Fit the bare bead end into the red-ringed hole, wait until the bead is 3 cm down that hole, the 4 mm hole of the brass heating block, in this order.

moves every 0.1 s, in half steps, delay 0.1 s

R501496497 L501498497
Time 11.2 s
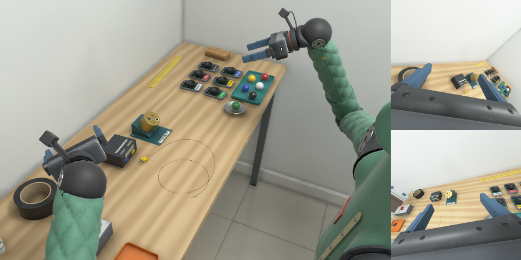C538 R545632522411542517524512596110e662709545 L433643421464528589585471543110e463683260

hold
R500498496
R497500493500498500500
R495502491e492500501
R491502488499496498500e486500503
R488504485499494496500e484498504
R485504484499494496500e485498506
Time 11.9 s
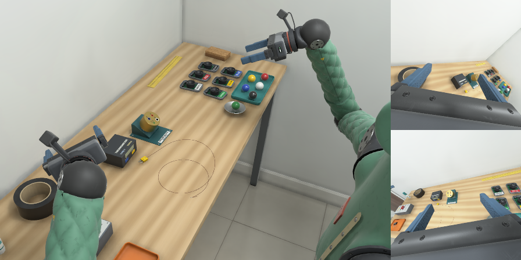C538 R543633521411543515522512597110e660709545 L433643421464528589585471543110e463683260

R484506480499494498500e480502503
R481508477499492496500e476502505
R480508476499490496500e474500504 L501496497
R477510473498490494500e472500506
R475510469498490494500e469498508
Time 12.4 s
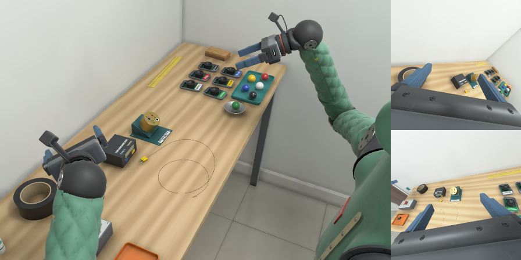C538 R538636516412546508516513598110e655710546 L433643421464528589585471543110e463683260

R471512464498488494500e466498507
R470512462498486494500e464500505
R472512460498486494500e459498505
R470514456500486494500e455498506
R469514452500484494500e453496505
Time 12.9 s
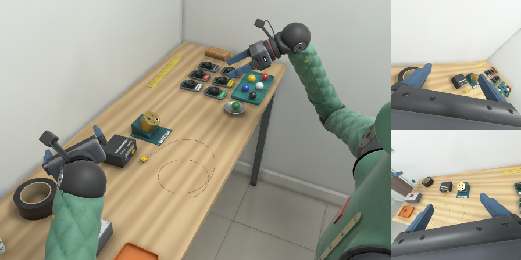C538 R529640508414551497505515599110e645709548 L433643421464528589585471543110e463683260

R467514448499482492500e451492506
R467514446499482492500e449490507
R468514444501482491500e446490506
R469516441503482490500e442488505
R473514440503482490500e444486504
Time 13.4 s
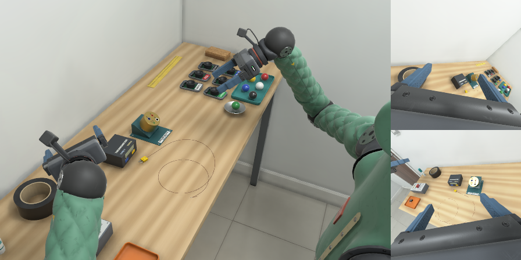C538 R520645494420558484491515598110e633706550 L433643421464528589585471543110e463683260

R474516437502480489500e445484506
R474516437502480489500e441482503
R476518437505482490500e443480503
R478518438506482489500e443476503
R482520436506480487500e443474503
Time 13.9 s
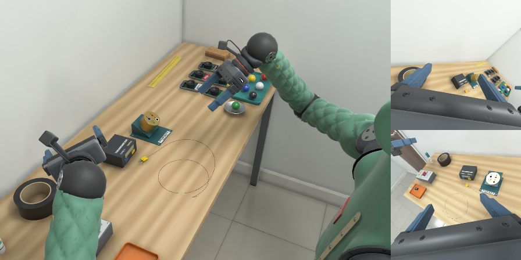C538 R512650478430566473476514596110e619700552 L433643421464528589585471543110e463683260

R485520437506480487500e442472501
R487522439508482488500e445470502
R489522442508482488500e449466500
R491522443509482486500e449464502
R494522446509482486500e451462500
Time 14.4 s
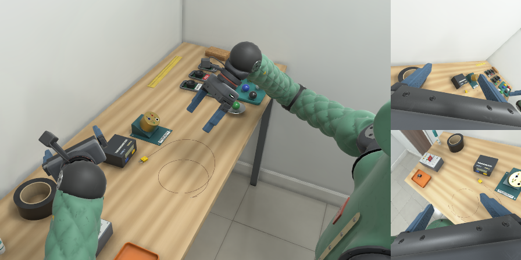C538 R507657462444576467461511591110e604691554 L433643421464528589585471543110e463683260

R498524449509484486500e452462499
R498526456512486487500e454460498
R499526458512486487500e456456498
R502526461512486487500e461456498
R504528466512486487500e464456497
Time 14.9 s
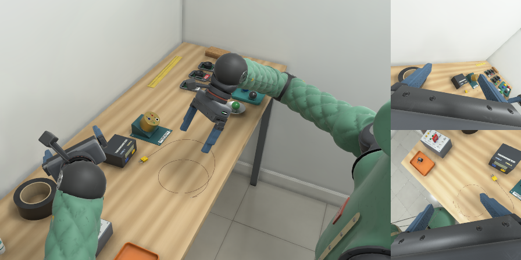C538 R505665449460586468449508586110e592679554 L433643421464528589585471543110e463683260

R506526472512488487500e466456496
R508526476514490486500e466454496
R507526480514492486500e468456495
R507524484512492487500e472458494
R508524488513492489500e477458496
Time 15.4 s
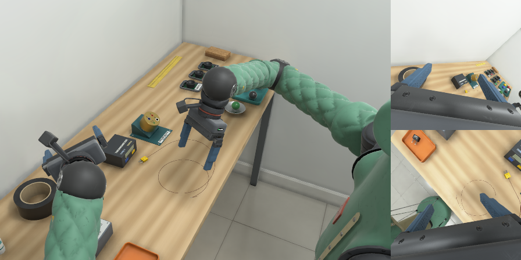C538 R506673442475594476441505581110e583666553 L433643421464528589585471543110e463683260

R510522492513492489500e479456495
R509522495513494489500e478460493
R509520496511496489500e483464496
R511518500511496489500e485464495
R510516503512496491500e485466495 Le498502505
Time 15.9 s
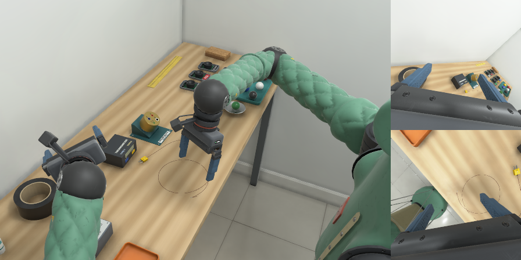C538 R507680439487598485437503578110e577653552 L433643421464528589585471543110e463683260

R508514503510496492500e485472495
R508514505510498492500e490472495
R507510506508498493500e492472497
R507510506507498495500e494476496
R507508506507500495500e492484495
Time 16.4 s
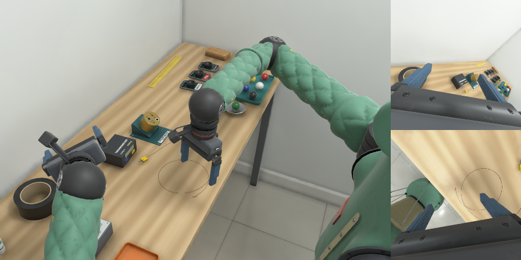C538 R509685440495600494435501576110e575644551 L433643421464528589585471543110e463683260

R508506505507500495500e492486495
R506504504505498496500e495488498
R504502505503498497500e497492499
R503502503503500497500e496498500
Re495496498
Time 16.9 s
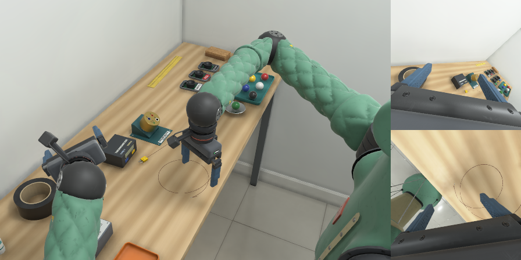C538 R510687442499600499434500575110e574639551 L433643421464528589585471543110e463683260

R504498500
R503498501
hold
hold
hold
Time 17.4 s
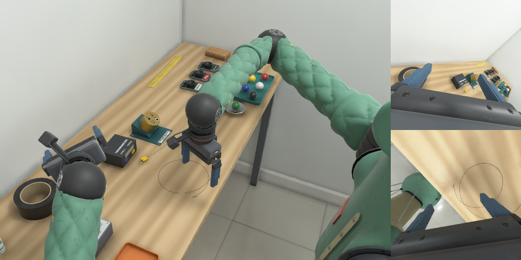C538 R510687442500600500434500575110e573637550 L433643421464528589585471543110e463683260

hold
hold
R506496500
hold
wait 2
R502508499500500500460
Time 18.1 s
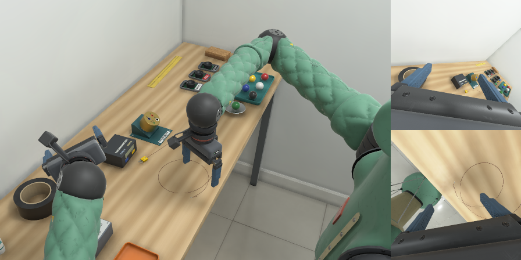C538 R511687442500600500434500575110e574637551 L433643421464528589585471543110e463683260

R502520499500500500460
R502532499500500500460
R501538502501500502460
R503542501501500502460
R503542501500500500460
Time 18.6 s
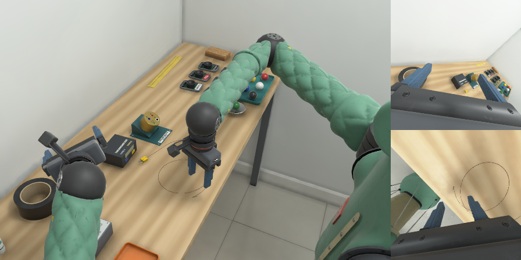C538 R511695442500600500434500575046e573641551 L433643421464528589585471543110e463683260

R502534499500500500473
R502522499
R502508499
hold
hold
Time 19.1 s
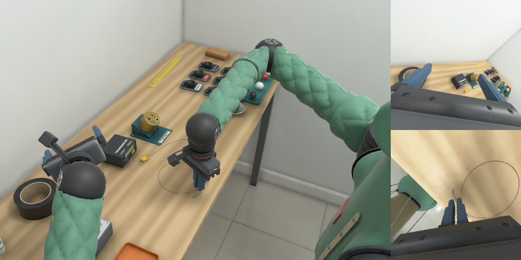C538 R511702442500600500434500575006e573646551 L433643421464528589585471543110e463683260

R500500500
R499504498
R500506494
R500506494
R500508496498498501500
R501508497
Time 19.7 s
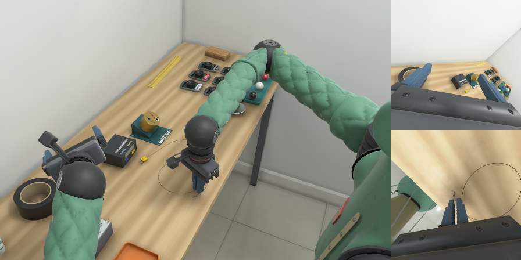C538 R510704441500600500434500575006e572647550 L433643421464528589585471543110e463683260

R501508497
R500508500
R500508500
R502508499e497502499
R503508501
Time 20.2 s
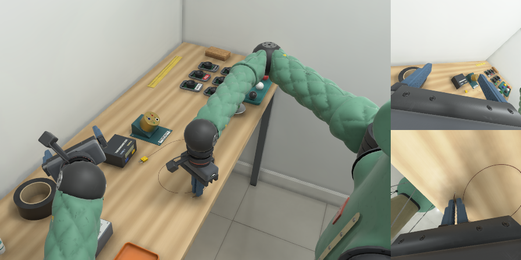C538 R510707440500600499434500575006e571649550 L433643421464528589585471543110e463683260

R503508501
R502508499
R503498501
hold
R502498499
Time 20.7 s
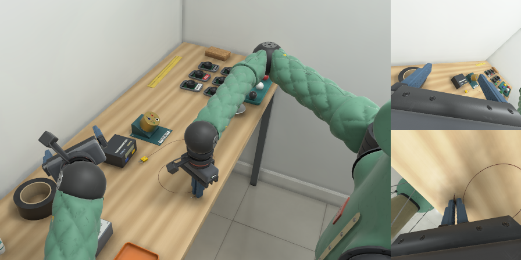C538 R510708441500600499434500575007e572649550 L433643421464528589585471543110e463683260

hold
hold
hold
R502498499500500500497
hold
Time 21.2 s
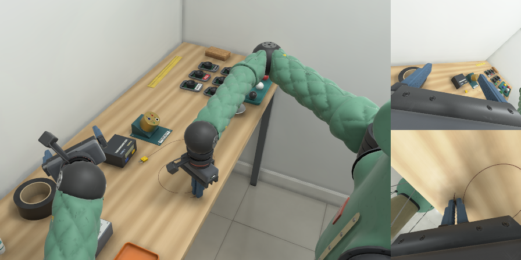C538 R510708441500600500434500575006e572649550 L433643421464528589585471543110e463683260

hold
hold
hold
hold
hold
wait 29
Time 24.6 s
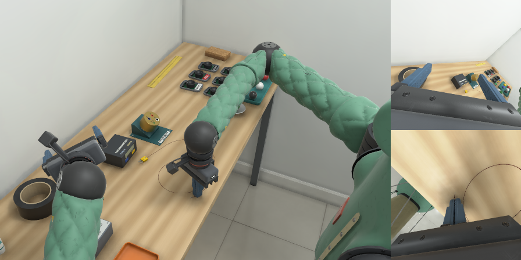C538 R510708440500600500434500575001e571649550 L433643421464528589585471543110e463683260

hold
hold
hold
R503496501
R501484502500502500500
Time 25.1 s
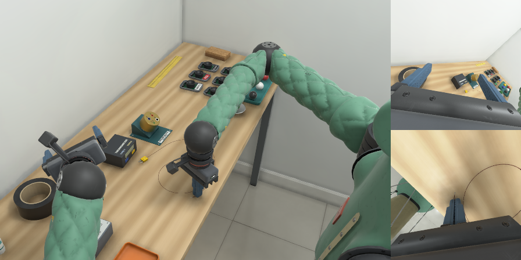C538 R510708440500600500434500575001e571649550 L433643421464528589585471543110e463683260

R501470502497506499500
R501468504493516498500
R500474504488524496500
R500476504485528495500
R500478506485530495500 L503498501500500500496
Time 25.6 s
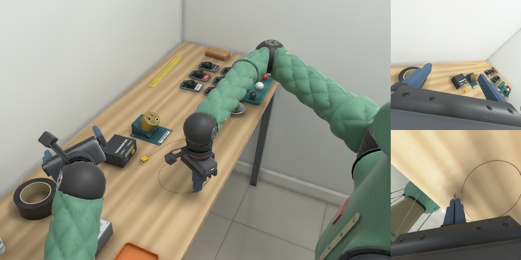C538 R509702441501600494442505581001e574648551 L433643421464528589585471543110e463683260

R498478507485532495500
R497476508485532495500 L503496501500500500491
R497478508485530495500e525502510
R498478507484530493500 L502498499500500500493
R499478509485528495500
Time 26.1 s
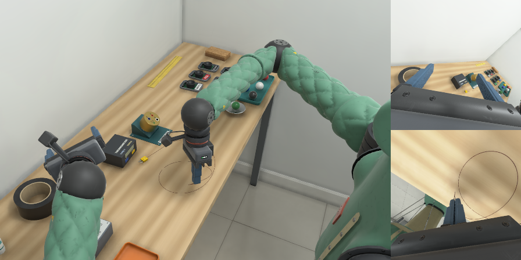C538 R508697443502598480468520593001e582648555 L433643421464528589585471543101e463683260

R497478510485530495500 L502498499500500500492
R497478510485530495500 L504496500
R495478510485528495500 L503496501500500500491
R495478510485528495500
R495480510487530494500 L502498499500500500491
